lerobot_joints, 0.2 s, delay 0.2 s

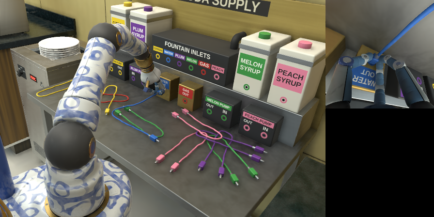R joints -36 55 -12 64 -4 35 -57, 693 314 52, 47 6 -88, -3 100 5, 8, tips 0 -25 146, 6 2 147, -4 2 147. Torso joints 475. Base. Camera -216 -509 648, 66 57 -49, 67 -74 4
{"j1.pos": -36.2, "j2.pos": 55.4, "j3.pos": -11.5, "j4.pos": 64.5, "j5.pos": -3.8, "j6.pos": 34.6, "j7.pos": -56.5, "grip.pos": 5, "thumb_x.pos": 0.0, "thumb_y.pos": -25.5, "thumb_z.pos": 145.5, "index_x.pos": 5.7, "index_y.pos": 1.7, "index_z.pos": 147.1, "middle_x.pos": -3.7, "middle_y.pos": 1.9, "middle_z.pos": 146.5, "t1.pos": 475.3, "forward.pos": 0.0, "left.pos": 0.0, "turn_left.pos": 0.0}

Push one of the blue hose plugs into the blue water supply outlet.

{"j1.pos": -36.6, "j2.pos": 54.2, "j3.pos": -11.8, "j4.pos": 66.9, "j5.pos": -4.2, "j6.pos": 32.7, "j7.pos": -56.4, "grip.pos": 21, "thumb_x.pos": 0.0, "thumb_y.pos": 1.8, "thumb_z.pos": 132.0, "index_x.pos": -29.6, "index_y.pos": -16.6, "index_z.pos": 114.0, "middle_x.pos": 29.6, "middle_y.pos": -17.4, "middle_z.pos": 113.7, "t1.pos": 475.3, "forward.pos": 0.6, "left.pos": 0.1, "turn_left.pos": -0.1}
